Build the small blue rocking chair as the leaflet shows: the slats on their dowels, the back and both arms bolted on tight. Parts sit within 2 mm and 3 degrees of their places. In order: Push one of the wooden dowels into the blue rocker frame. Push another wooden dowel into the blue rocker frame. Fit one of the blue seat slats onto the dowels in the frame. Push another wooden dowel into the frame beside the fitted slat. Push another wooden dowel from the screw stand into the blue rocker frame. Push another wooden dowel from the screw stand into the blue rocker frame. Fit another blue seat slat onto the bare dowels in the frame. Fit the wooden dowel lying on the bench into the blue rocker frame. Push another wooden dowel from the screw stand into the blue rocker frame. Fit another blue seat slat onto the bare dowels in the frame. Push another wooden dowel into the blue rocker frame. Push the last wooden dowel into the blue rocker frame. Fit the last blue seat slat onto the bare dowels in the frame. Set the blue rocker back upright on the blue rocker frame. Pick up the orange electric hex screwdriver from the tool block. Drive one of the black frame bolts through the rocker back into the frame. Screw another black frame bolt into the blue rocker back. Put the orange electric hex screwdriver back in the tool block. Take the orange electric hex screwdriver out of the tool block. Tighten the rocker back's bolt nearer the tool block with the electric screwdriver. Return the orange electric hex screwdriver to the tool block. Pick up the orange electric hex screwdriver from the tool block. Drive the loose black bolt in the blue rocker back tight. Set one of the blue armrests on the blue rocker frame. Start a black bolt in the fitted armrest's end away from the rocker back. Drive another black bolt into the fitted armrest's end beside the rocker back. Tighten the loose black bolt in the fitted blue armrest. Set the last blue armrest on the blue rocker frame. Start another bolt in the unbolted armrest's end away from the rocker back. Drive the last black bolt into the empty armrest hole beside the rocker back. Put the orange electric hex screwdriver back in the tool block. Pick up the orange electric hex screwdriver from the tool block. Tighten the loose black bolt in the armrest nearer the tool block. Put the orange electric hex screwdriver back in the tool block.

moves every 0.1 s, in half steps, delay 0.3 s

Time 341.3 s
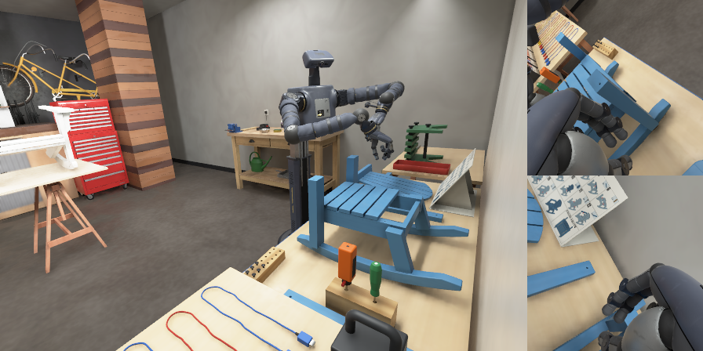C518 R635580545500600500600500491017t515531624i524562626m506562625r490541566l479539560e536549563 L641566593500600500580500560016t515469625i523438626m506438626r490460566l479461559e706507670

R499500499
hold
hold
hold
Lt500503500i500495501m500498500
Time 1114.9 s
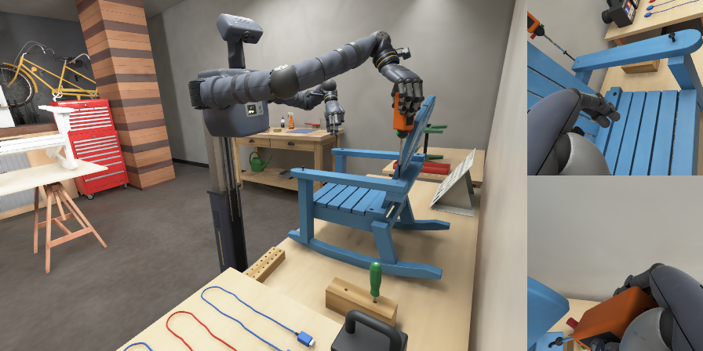C518 R600519441497600498538499407036t520521624i520572626m503572626r488562621l472567609e515493450 L574546543500600500501500600073t515497625i523410626m506409625r490460566l478460559e567519643

L486524387499528499500
L483524387499530499500
L483522390499530499500
L484522391499528499500
L484522391499528499500
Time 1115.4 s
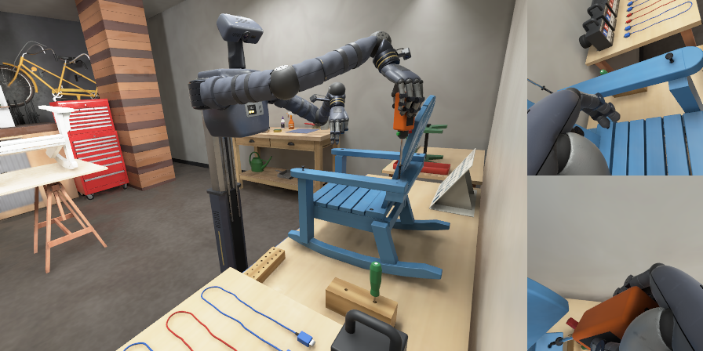C518 R600519441497600498538499407036t520521624i520572626m503572626r488562621l472567609e515493450 L570552515500600500526500597073t515497625i523410626m506409625r490460566l478460559e578538609

L486524390500528500500
L486524390500528500500
Rt501525493m500491497r500500499 L486524393497528500500
L486524401497526500500
L490532434497518500500
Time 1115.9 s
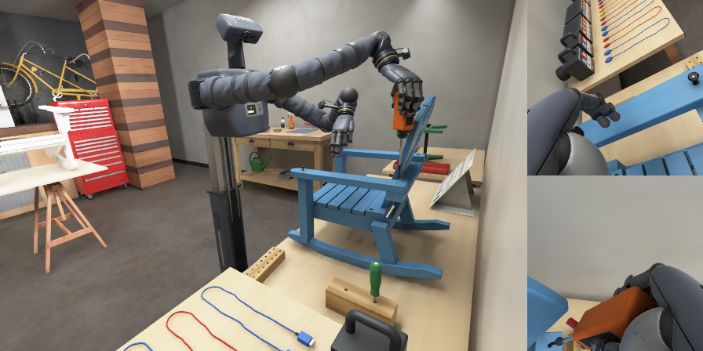C518 R600519441497600498538499407036t520521624i520572626m503572626r488562621l472567609e515493450 L567558486500600501551499586073t515497625i523410626m506409625r490460566l478460559e579540577

Ri500482495r500498500 L494540469497508500500
L500528494
L501510501
Rt500526493m501491497r500502500
L499500501500500500500
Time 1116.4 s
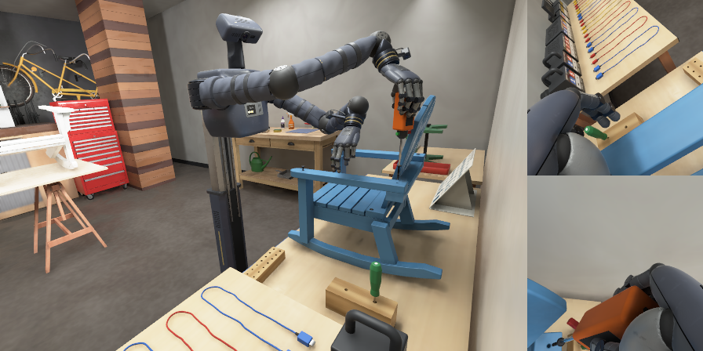C518 R600519441497600498538499407036t521521624i519572625m503572626r487561620l472567609e515493450 L564566471500600500562500578073t515497625i523410626m506409625r490460566l478460559e575540563

R499494499 L499498504
R497476500t500527492i500482495r500499500 L501494524500494500500
R497464500499500501500 L506488551500486500500
R497484503 L510482581500480500500
R497516506497500500500 L510478598500476500500
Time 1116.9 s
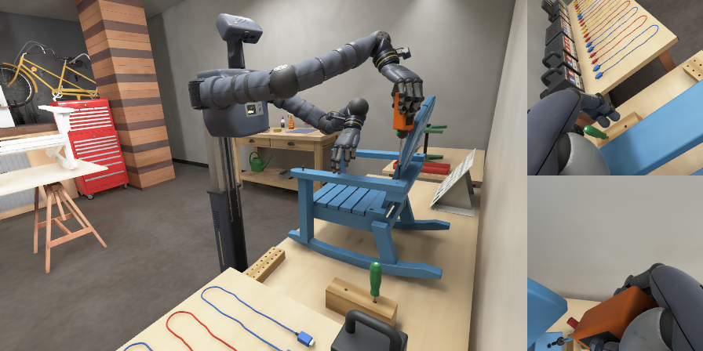C518 R600517440497600498538499407036t521521624i519572625m504571626r487562620l472567609e515492451 L565566472500600500561500579073t515497625i523410626m506409625r490460566l478460559e576541565

R497522503t499527492r500501500e499510493 L510478603500474500500
R499510499e499498496 L511478602500472500500
L513476600501472501500
L511476602501474501500
Rr501499500 L510476603500474500500
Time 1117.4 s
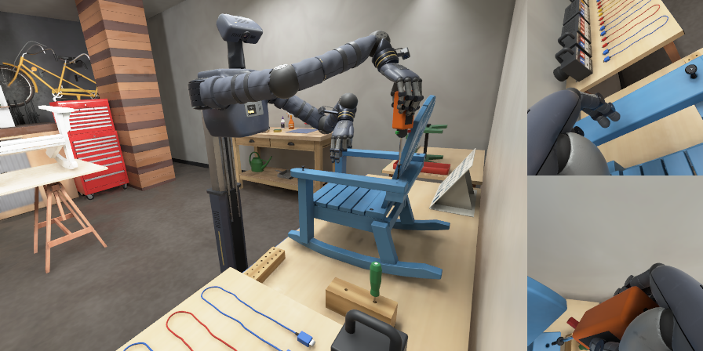C518 R600518441497600496538498407036t521521624i519572625m504571626r487561620l472567609e515492450 L568561497500600499542500591073t515497625i523410626m506409625r490460566l478460559e578543590

L511478605500474500500
L511478605501474501500
L511478602503474500500
L511478602501472501500
Rr500501500 L510480598501474501500
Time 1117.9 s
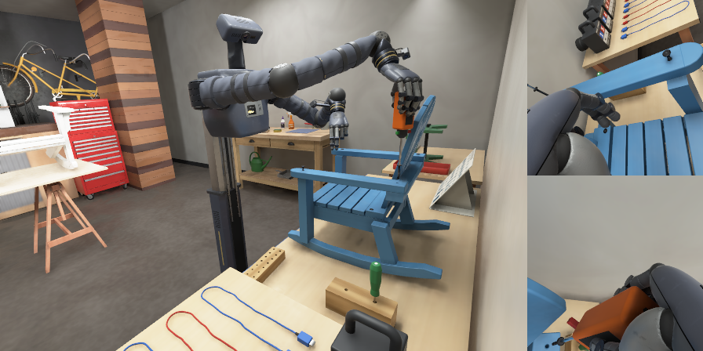C518 R600518441497600497538498407036t521521624i519572625m504571626r488561620l472567609e515492450 L571555524500600499519501598073t515497625i523410626m506409625r490460566l478460559e574536621

R499496501 L507484575500482500500
L504488549500488500500
Rt498527492r500499500 L504492535501490501500
L504492533503490500500
L501492533500492500500
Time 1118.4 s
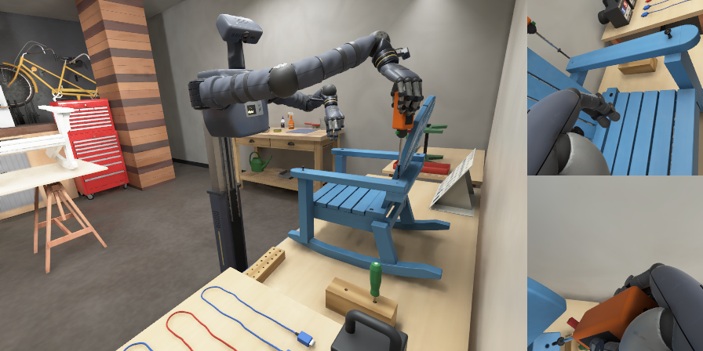C518 R600518441497600496538498407036t521521624i519572625m504571626r488562620l472567609e515491450 L574550545500600499499501600073t515497625i523410626m506409625r490460566l478460559e565513647

L500492534500492500500e473310504
Rr500501500 L503490542500490500500
L504490538500490500500
L506494523
Ri501482495r500499500 L501500507500498500500
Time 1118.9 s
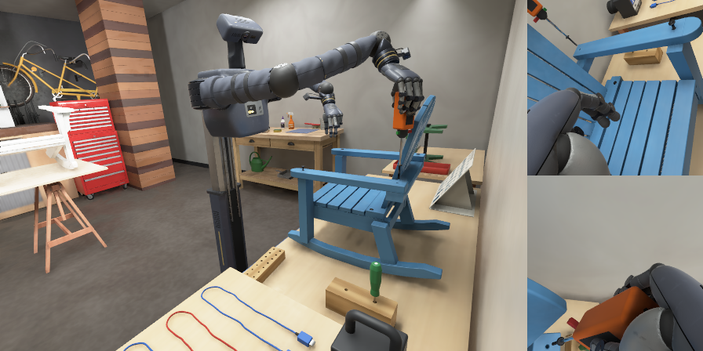C518 R600518441497600497538498407036t520521624i519572625m504571626r488561621l472567609e515491450 L575548555500600500491500600073t515497625i523410626m506409625r490460566l478460559e557474652

hold
hold
R500506506
R501512510503500500500r500501500
R501512510
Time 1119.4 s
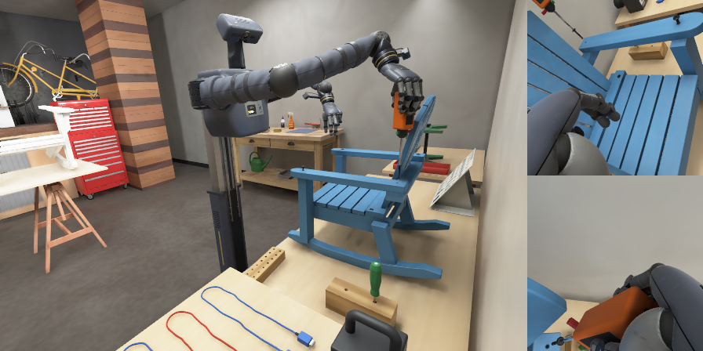C518 R600518441497600497538498407036t520521624i520572625m504572626r488561621l472567609e515491450 L576548557500600500488500599073t515497625i523410626m506409625r490460566l478460559e554470653

R500504503
R500500500r500499500
hold
hold
hold
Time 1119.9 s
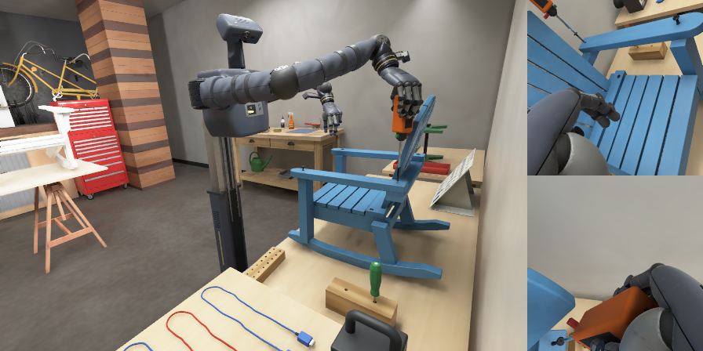C518 R601521442497600498538499407036t520521624i520572625m504572626r488562621l472567609e515493451 L575547557500600500488500599073t515497625i523410626m506409625r490460566l478460559e554470653

hold
Rr500501500
hold
R500500500
R499502499t500527492r500499500
R499502499
R497504500
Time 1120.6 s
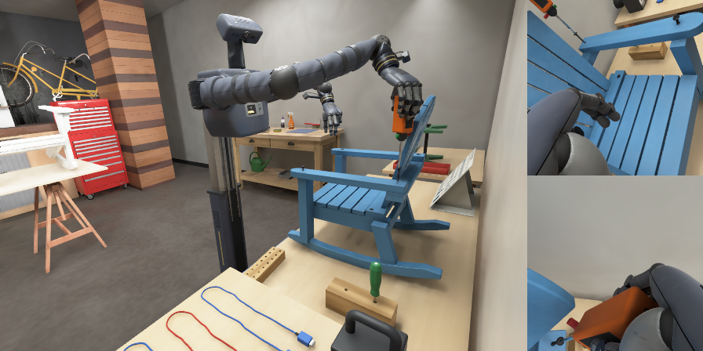C518 R601521442497600498538499407036t520521624i520572625m504572626r487562621l472567609e515493451 L575547557500600500488500599073t515497625i523410626m506409625r490460566l478460559e554470653

R499508501
R499508501r500501500
hold
hold
hold
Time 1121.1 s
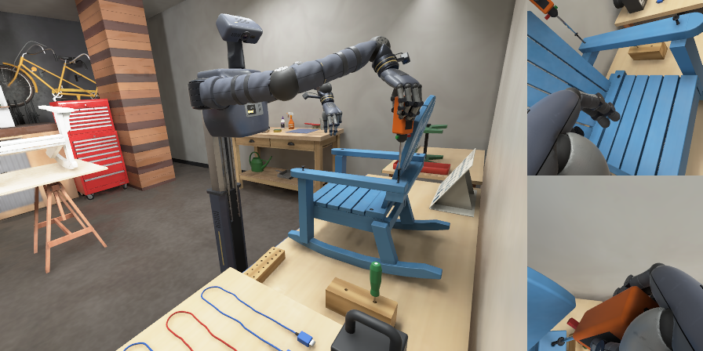C518 R601522442497600497538499407036t520521624i520572625m504572626r487561621l472567609e515494450 L575547558500600500488500599073t515497625i523410626m506409625r490460566l478460559e554470653

Rt500528492i500481495r501499500
R499504499
R499494499
R499486499
R499478496r500501500
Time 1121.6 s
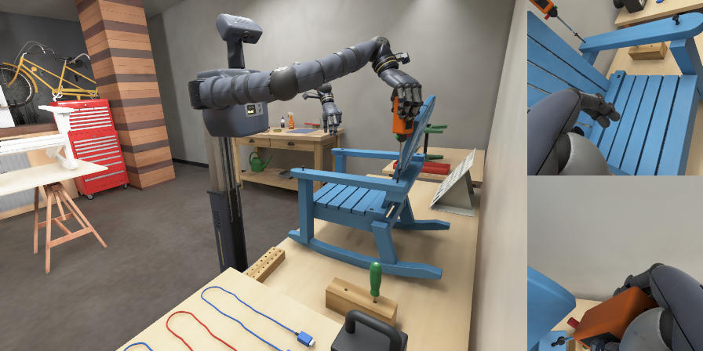C518 R601522442497600497538499407036t520521624i520572625m504572626r488562621l472567609e515494450 L575547558500600500488500599073t515497625i523410626m506409625r490460566l478460559e554470653

R496476493
hold
Rr500499499
R499496501
hold
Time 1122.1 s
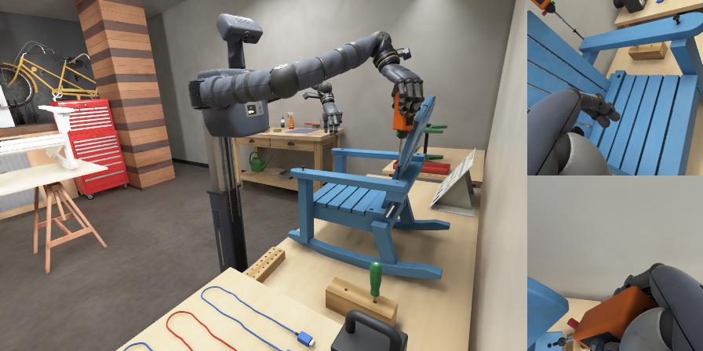C518 R600518441497600498538499407036t520521624i520572625m504572626r488562621l472567609e515492450 L575547557500600500488500599073t515497625i523410626m506409625r490460566l478460559e554470653

R500500503500500497500
R500508506501500496500
R499514507501500496500
R499510504
R499504501
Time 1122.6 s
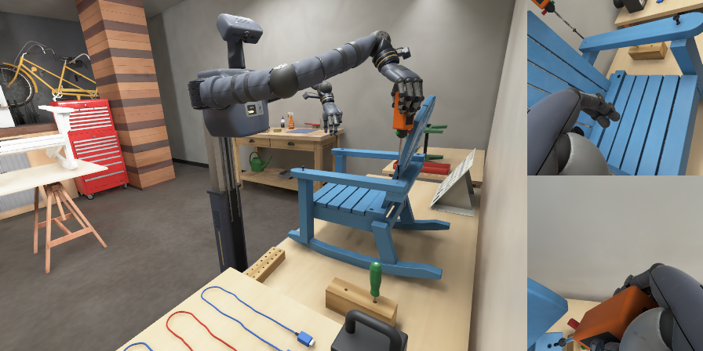C518 R600519441498600498538499407036t520521624i520572625m504572626r488562620l472567609e515493450 L575547557500600500488500599073t515497625i523410626m506409625r490460566l478460559e554470653

hold
hold
R499500501
hold
R497502500
R497504500
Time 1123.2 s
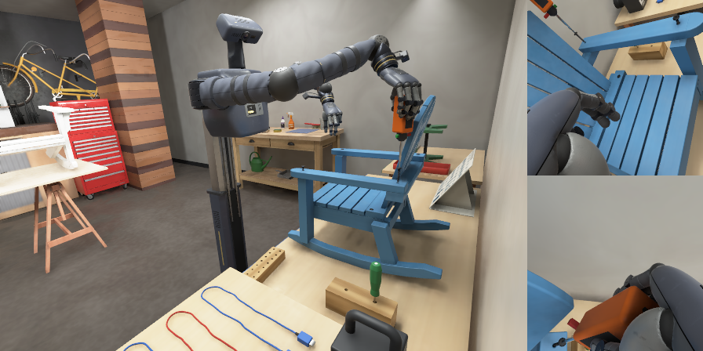C518 R600521442499600498538499407036t520521624i520572625m504572626r488562620l472567609e514494449 L575547557500600500488500599073t515497625i523410626m506409625r490460566l478460559e554470653

R497506500
R499506501
hold
hold
hold
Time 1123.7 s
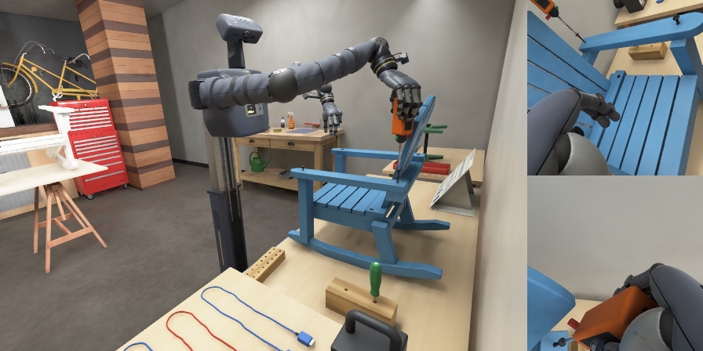C518 R600523442499600498538499407036t520521624i520572625m504572626r488562620l472567609e514495449 L575547557500600500488500599073t515497625i523410626m506409625r490460566l478460559e554470653

hold
R496506501
R494516503
R494520503
R496518501
R497518503
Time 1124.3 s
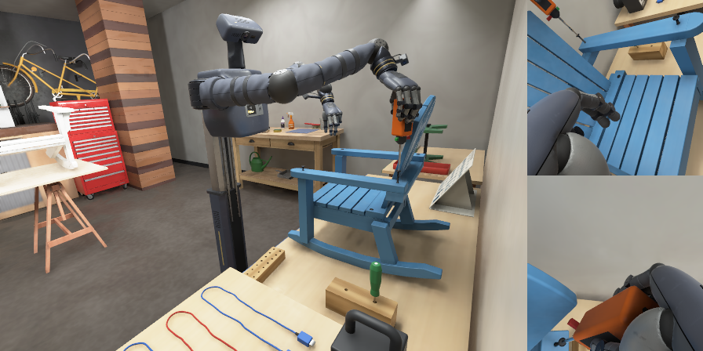C518 R600524442499600498538499407036t520521624i520572625m504572626r488562620l472567609e514497448 L575547557500600500488500599073t515497625i523410626m506409625r490460566l478460559e554470653

R499518501
R499514501
R499514501
R500514500
R501516499t501528492
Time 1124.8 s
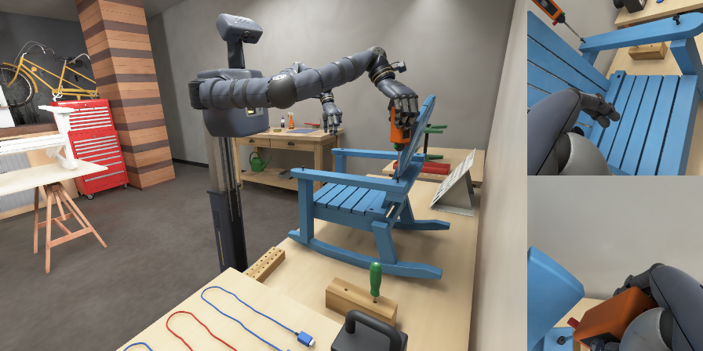C518 R599529442500600498538498407036t520521624i520572625m504572626r488561620l472567609e513499447 L575547557500600500488500599073t515497625i523410626m506409625r490460566l478460559e554470653

hold
hold
Rt501529491r500500501
hold
R501508499
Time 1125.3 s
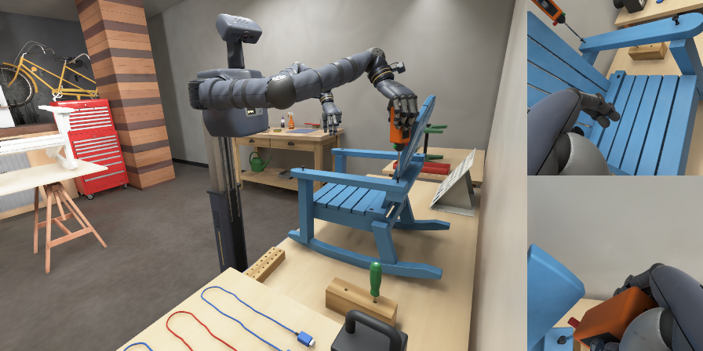C518 R599529443500600498538498407036t521521624i520572625m504571625r488561620l472567609e513500447 L575547558500600500488500599073t515497625i523410626m506409625r490460566l478460559e554470653

R501502499r500502500
R500500500
hold
Rr500499500
hold
